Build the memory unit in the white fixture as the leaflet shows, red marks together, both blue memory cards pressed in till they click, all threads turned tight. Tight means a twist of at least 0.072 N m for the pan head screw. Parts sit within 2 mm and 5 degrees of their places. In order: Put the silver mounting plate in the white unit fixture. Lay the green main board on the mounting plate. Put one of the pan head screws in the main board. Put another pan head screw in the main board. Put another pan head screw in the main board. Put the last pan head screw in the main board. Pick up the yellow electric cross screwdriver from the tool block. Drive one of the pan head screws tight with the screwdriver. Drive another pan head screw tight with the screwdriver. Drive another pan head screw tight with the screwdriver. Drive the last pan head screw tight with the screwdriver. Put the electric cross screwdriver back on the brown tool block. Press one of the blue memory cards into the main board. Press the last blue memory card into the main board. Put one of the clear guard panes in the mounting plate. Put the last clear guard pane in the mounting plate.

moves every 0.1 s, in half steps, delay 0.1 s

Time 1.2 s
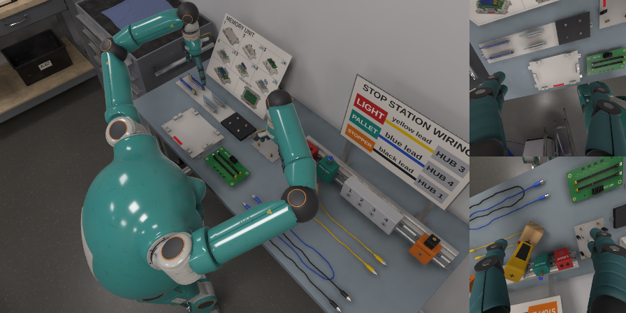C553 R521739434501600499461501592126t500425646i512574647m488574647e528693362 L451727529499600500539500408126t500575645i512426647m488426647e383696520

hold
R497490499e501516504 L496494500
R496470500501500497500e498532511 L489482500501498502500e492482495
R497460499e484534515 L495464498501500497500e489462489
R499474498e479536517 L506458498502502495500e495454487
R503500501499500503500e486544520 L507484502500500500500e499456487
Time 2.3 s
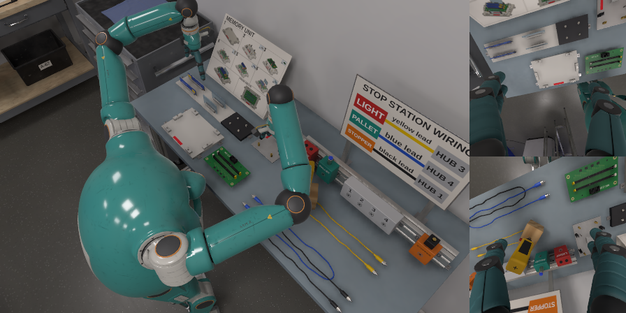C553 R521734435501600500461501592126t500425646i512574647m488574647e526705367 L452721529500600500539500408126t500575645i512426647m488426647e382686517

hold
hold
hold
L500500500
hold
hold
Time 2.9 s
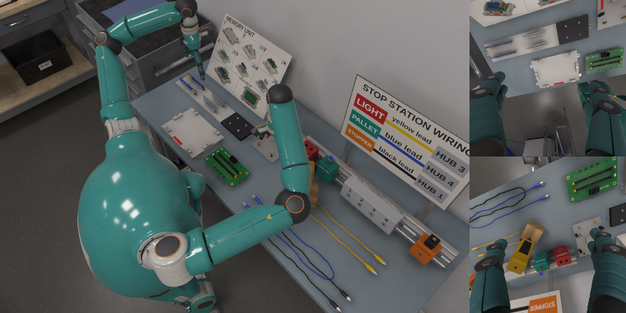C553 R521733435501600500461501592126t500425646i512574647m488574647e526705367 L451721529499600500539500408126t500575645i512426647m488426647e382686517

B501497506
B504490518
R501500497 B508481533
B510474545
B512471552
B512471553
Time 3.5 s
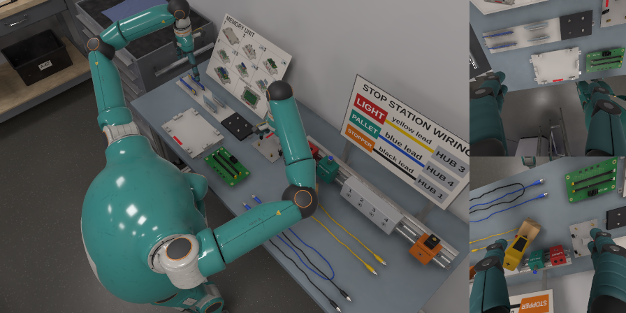C553 R522733438501600499453501588126t500425646i512574647m488574647e532705370 L444721526500600500547500412126t500575645i512426647m488426647e376686508

B512473548
B509478539
B506485527
B503494513
hold
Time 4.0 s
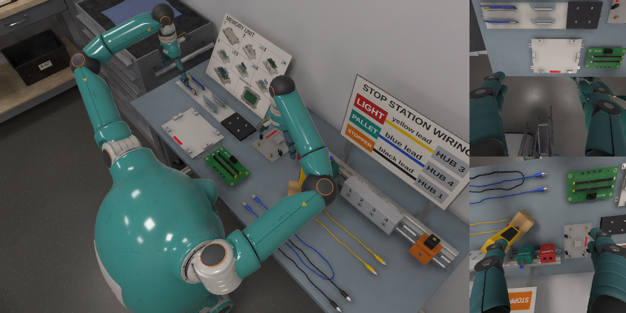C553 R524734443500600500440501580126t500425646i512574647m488574647e544705379 L433721518499600500560500420126t500575645i512426647m488426647e368686489

hold
hold
hold
hold
hold
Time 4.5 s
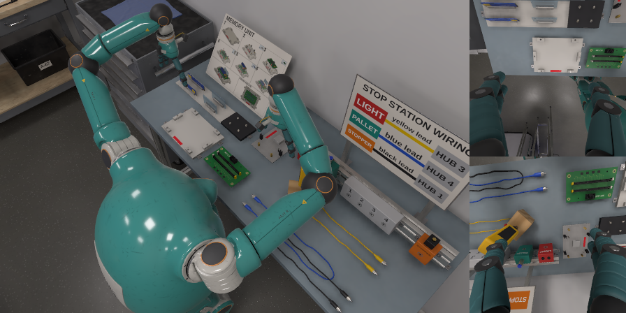C553 R523733444501600500439501580126t500425646i512574647m488574647e544705380 L432721518500600500561500421126t500575645i512426647m488426647e368686489

hold
hold
hold
hold
hold
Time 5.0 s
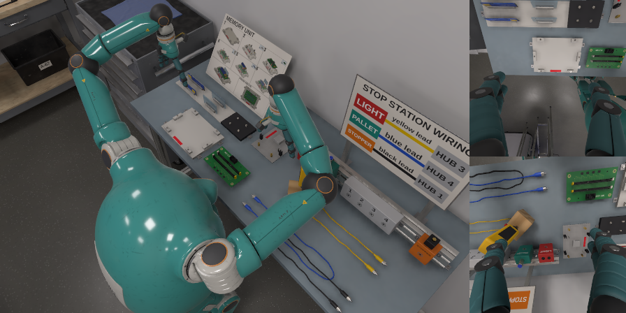C553 R523733444501600500439501580126t500425646i512574647m488574647e544705379 L432721518499600500561500421126t500575645i512426647m488426647e368686489

L498502501
L499504503500498500500
L499504503
L498506505499496498500
L498510505499496498500
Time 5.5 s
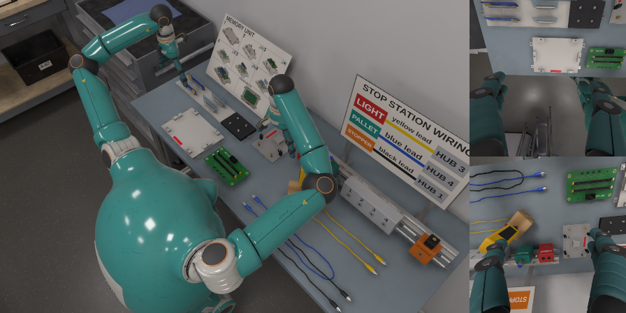C553 R523733444501600500439501580126t500425646i512574647m488574647e545705379 L432722518500600500562500421126t500575645i512426647m488426647e368687489

L498512505499496498500
L498514505499496498500
L500516506499494498500
L500518506499494496500
L502520506499496496500
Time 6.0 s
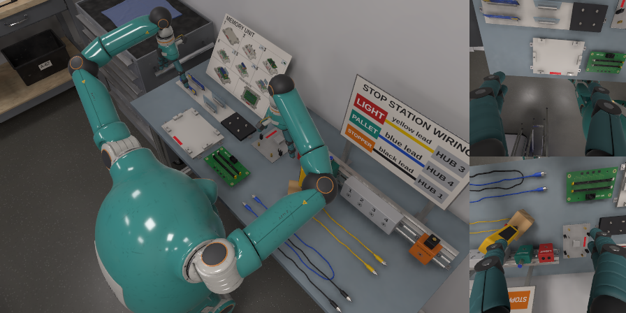C553 R523733444501600500439501580126t500425646i512574647m488574647e545705379 L431726520502600499565498424126t500575645i512426647m488426647e367689490

L505522507499496496500e497514508
L508522505499494496500e498518511
L512524504497496497500e501522514
L515526500497498497500e503518512
L517530500497498497500e507516512
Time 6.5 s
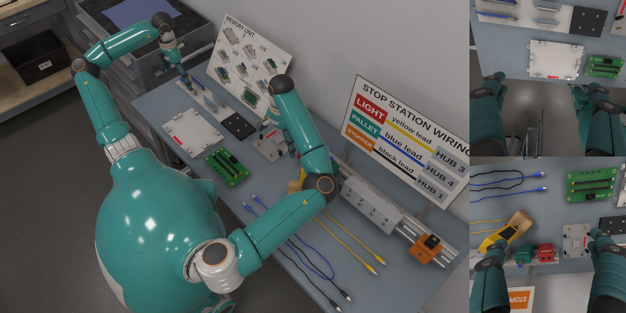C553 R523733444501600500439501580126t500425646i512574647m488574647e545705380 L434732521505600497568494427126t500575645i512426647m488426647e366693491

L522528500497498499500e509512512
L525528499497498499500e514514514
L528526495e514516514
L529526493497500499500e513512512
L531524492497502499500e518506512
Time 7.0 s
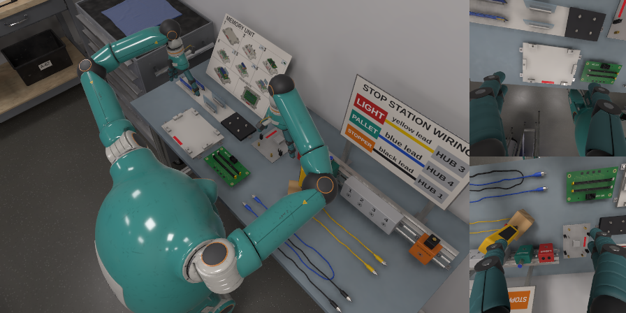C553 R523733444501600500439501580126t500425646i512574647m488574647e545705380 L440739520506600495569492428126t500575645i512426647m488426647e369697495

L533522491e520502512
L534520489500502500500e522504513
L534520487498504501500e525502514
L532516488500504500500e523494510
L529510487503504501500e520492507
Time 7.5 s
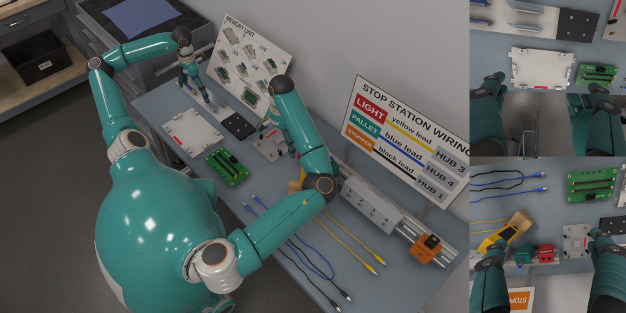C553 R523734444501600500439501580126t500425646i512574647m488574647e545705380 L450745517505600493566491426126t500575645i512426647m488426647e375699498

L526512485501504502500e523494508
L527508487501504502500e522490506
L525508488503504501500e524488506
L522506489505504502500e521488505
L520508490503504503500e521488505
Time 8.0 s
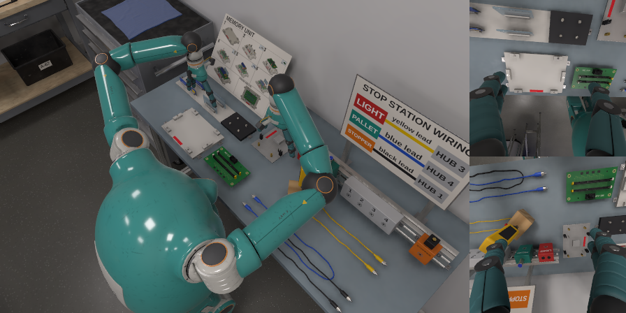C553 R523733444501600500439501579126t500425646i512574647m488574647e544704379 L457747513503600495564494423126t500575645i512426647m488426647e381696500

L518502491503502503500e516488502
L514500492503502501500e513488501
L510500492503502501500e511488500
L509504495503502503500e511494502
L507498497e506492500
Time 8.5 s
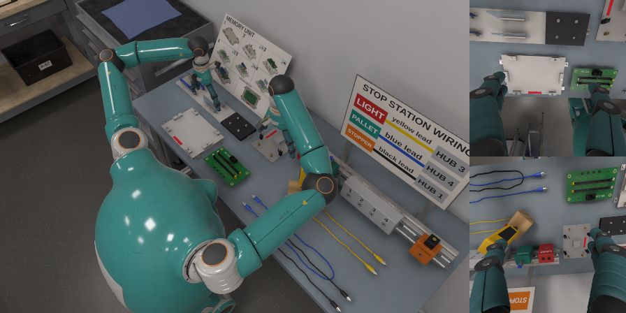C553 R523734444501600500439501580126t500425646i512574647m488574647e545705380 L460748511501600498562498422126t500575645i512426647m488426647e386693501

L506500498503502501500e506492500
L503500497e506494500
hold
hold
hold
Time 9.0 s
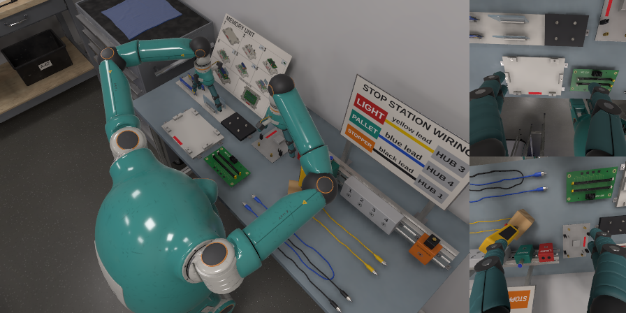C553 R523733444501600500439501579126t500425646i512574647m488574647e544704379 L461748511500600500561500421126t500575645i512426647m488426647e387691501

hold
hold
L520506496t500492500i500509500m500509500
L543516490t500488500i500512500m500512500
L569526484t500489500i500511500m500511500
L587530481500498500500t500491500i500511500m500511500
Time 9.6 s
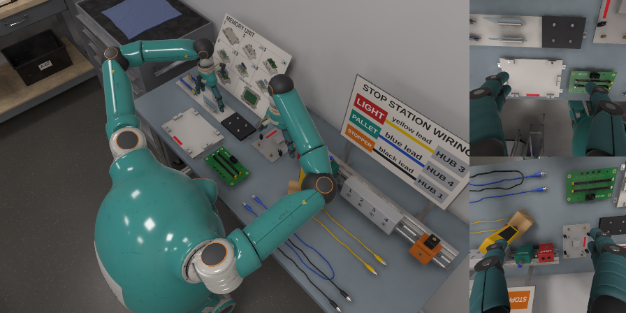C553 R523733444501600500439501580126t500425646i512574647m488574647e544705379 L466750510500600500561500421116t500568646i512434647m488434647e391692502

L597534479t500493500i500511500m500511500
L600536476t500494500i500511500m500511500
L600536476t500494500i500511500m500511500e599516500
L600536476502498499500t500494500i500511500m500511500
L600534476t500493500i500511500m500511500
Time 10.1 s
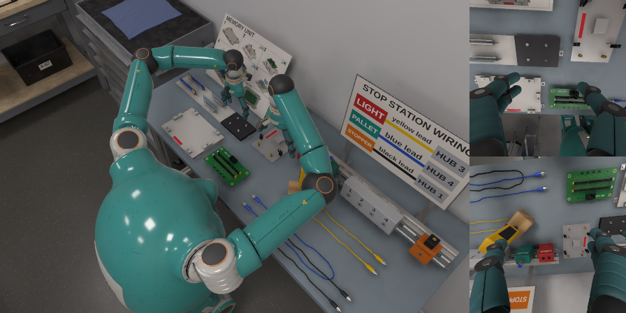C553 R523733444501600500439501580126t500425646i512574647m488574647e544705379 L491759504499600499562500422088t500556646i512451647m488451647e416697505

L600536476t500492500i500510500m500510500
L601534478t500491500i500505500m500505500
L601534478t500491500i500504500m500504500
L596536477t500491500
L584538480501498497500t500499499i500504499m500504499
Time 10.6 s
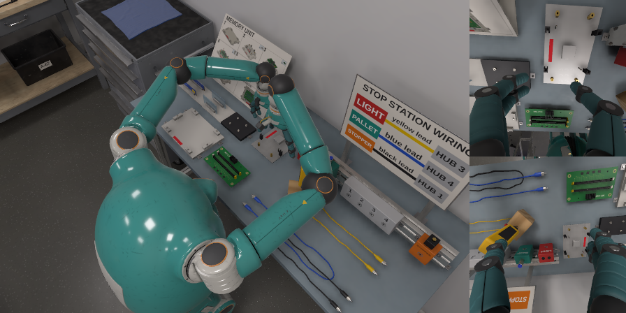C553 R523733444501600500439501580126t500425646i512574647m488574647e544705379 L518768497499600500563500422064t500544646i512462647m488462647e444704498

L555536487t500489498i500511498m500511498
L524532495t500497500i500502500m500502500
L506520500t500498500i500497500m500497500
L501510502i500494501m500494501
hold
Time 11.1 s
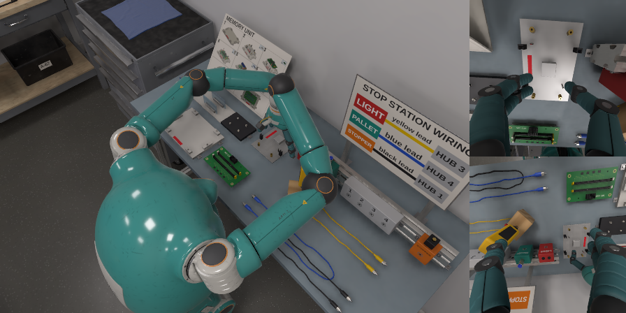C553 R523733444501600500439501580126t500425646i512574647m488574647e544705379 L531777494500600500564500423050t500536645i512469646m488469646e456710491

L500502500
hold
hold
hold
L503518501
L507540502
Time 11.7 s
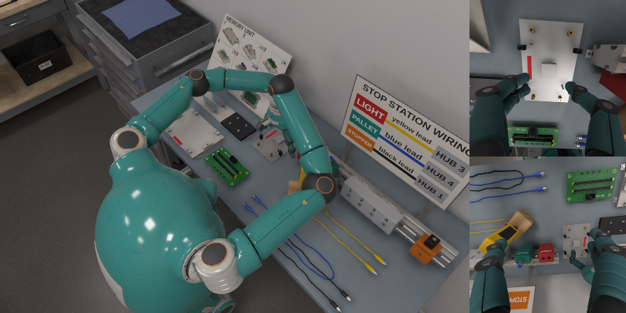C553 R523733444501600500439501580126t500425646i512574647m488574647e544705379 L531778494500600500564500423056t500537645i512464647m488464647e456710491

L506560500
L504564500500502500500
L503552501
L500532500
L500516500
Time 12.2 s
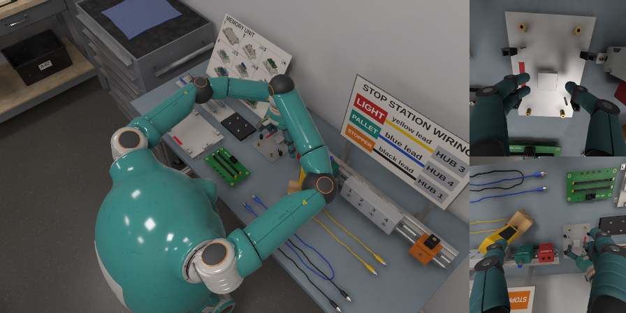C553 R523733444501600500439501580126t500425646i512574647m488574647e544705379 L532791494500600500563500422056t500537645i512464647m488464647e458718489

L500508500
hold
hold
hold
Lt500495500i500505500m500505500
hold
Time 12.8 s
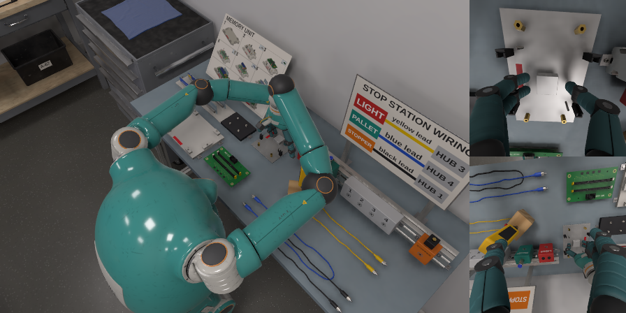C553 R523733444501600500439501580126t500425646i512574647m488574647e544705379 L532794494500600500563500422056t500537645i512464647m488464647e459719489

L500500500t500495500i500505500m500505500
Lt500495500i500505500m500505500
Lt500495500i500505500m500505500
Lt500495500i500506500m500506500
Lt500495500i500505500m500505500
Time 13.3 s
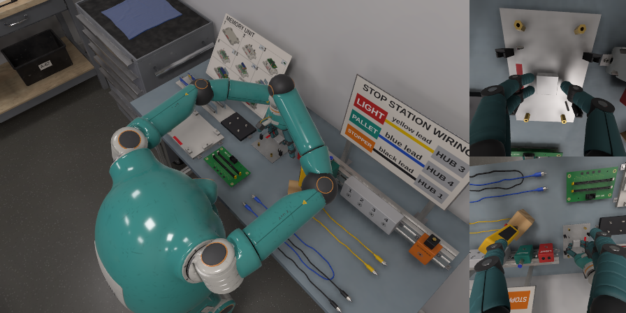C553 R523733444501600500439501580126t500425646i512574647m488574647e544705379 L532793494500600500563500422040t500529645i512472647m488472647e459719489

Lt500495500i500505500m500505500
Lt500495500i500506500m500506500
Lt500498500i500501500m500501500
Lt500489496i500509497m500509497
Lt500477490i500518493m500518493
Lt500469485i500525490m500525490
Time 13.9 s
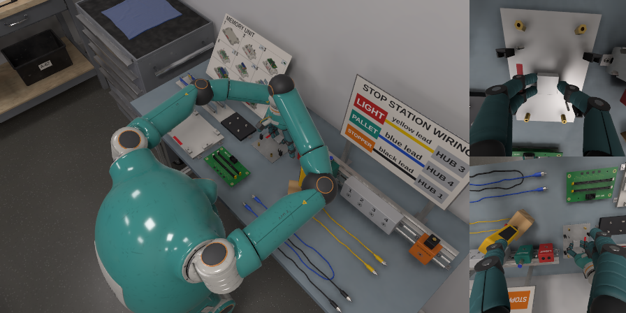C553 R523733444501600500439501580126t500425646i512574647m488574647e544705379 L532794494500600500563500422029t500523645i512477647m488477647e459719489

hold
L500488500
L500468500i500525491
L498446501500498500500
L491430499500496500500
L477426502500488500500
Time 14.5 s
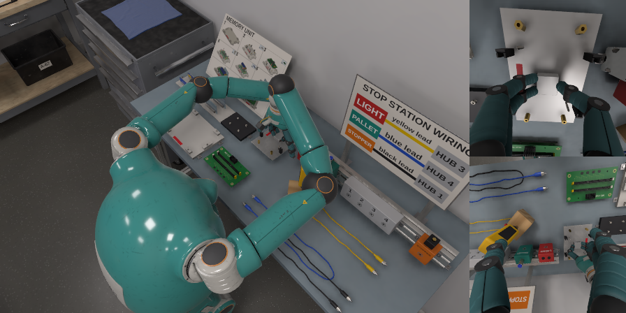C553 R523733444501600500439501580126t500425646i512574647m488574647e544705379 L532788494500600500563500423028t500522645i512477646m488477646e458716490

L457430506500478500500
L433448511498468501500e434458539
L411470515498458501500e414464544
L397486517498452501500
L393494516498448501500
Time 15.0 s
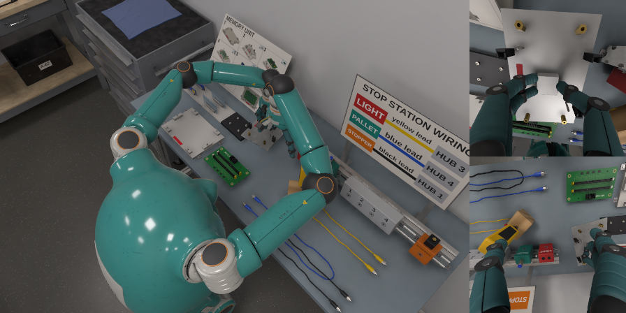C553 R523734444501600500439501580126t500425646i512574647m488574647e545705379 L518773496500600500580500440028t500522645i512477647m488477646e443705499

L393498516498446501500
L391500517498446501500
L391498517498448501500
L393498516498448501500
L393498518500448500500
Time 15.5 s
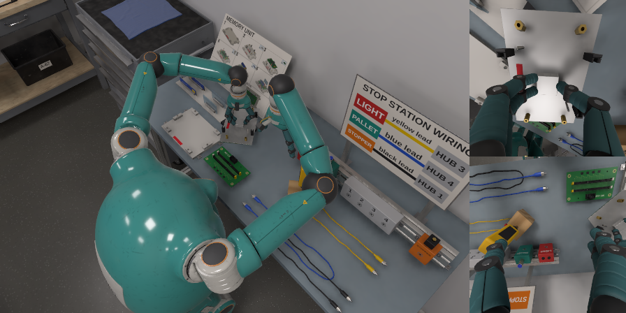C553 R523733444501600500439501580126t500425646i512574647m488574647e545705379 L489773501500600500599500484028t500522645i512477647m488477646e415701506

L391500519500448500500
L391498517498448501500
L391498517498446501500
L395500517498448501500
L397506517498450501500
